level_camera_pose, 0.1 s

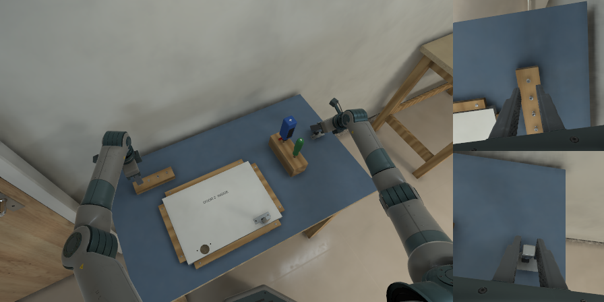R 423 1037 766, -23 84 48, 90 0 43, 27. L -343 999 481, 0 100 0, -45 0 89, 28. Base. Camera 1086, 1 85 52, 100 -1 0
R606759442477584548590500543027 L414750370500600500455500589028 B500500500

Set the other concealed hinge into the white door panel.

R606759442477584548590500543000
